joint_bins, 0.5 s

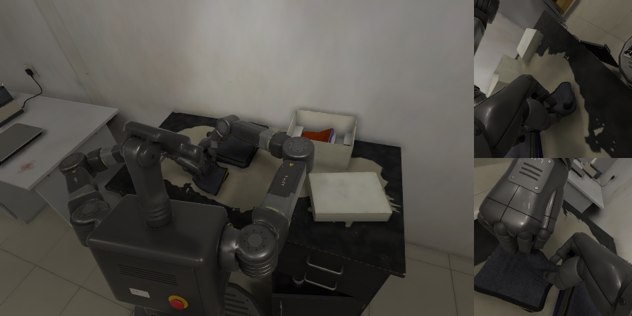R joints 104 16 -93 80 111 -54 -24, 526 77 75, -9 2 -100, 12 99 1, 3, tips 16 29 125, 17 51 125, 7 44 64, -10 42 57, -22 42 52. L joints 89 52 -75 120 95 -59 -37, 441 89 77, 23 -5 -97, 13 99 -2, 2, tips 13 -30 125, 18 -50 125, 6 -45 64, -11 -43 57, -21 -41 52. Torso joints 149. Base. Camera -209 -303 870, 68 23 -70, 22 -97 -10

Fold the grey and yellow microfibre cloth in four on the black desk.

118 95 122 94 125 137 124 0 128 128 128 128 128 128 128 128 128 128 128 128 128 128 128 108 155 131 120 142 134 84 0 128 128 128 128 128 128 128 128 128 128 128 128 128 128 128 128 128 128 128
